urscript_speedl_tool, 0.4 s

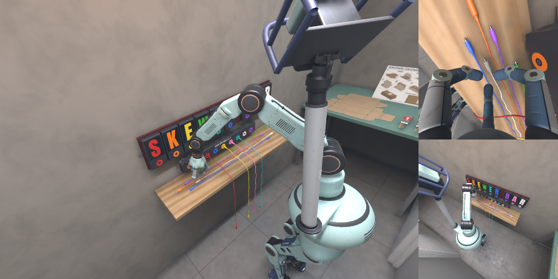R -154 796 817, -15 99 4, 25 0 97, 23, tips 0 -19 132, 17 9 132, -17 10 132. Base. Camera 1661, -6 56 83, 99 10 0

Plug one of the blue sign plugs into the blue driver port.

speedl(in_tool([0.036, -0.132, 0.031, -0.02, -0.34, 0.04]), a=5)
rq_move(214)
set_thumb([0.000, 0.000, 0.000])
set_index([0.000, 0.000, 0.000])
set_middle([0.000, 0.000, 0.000])
set_base([0.000, 0.000, 0.000])
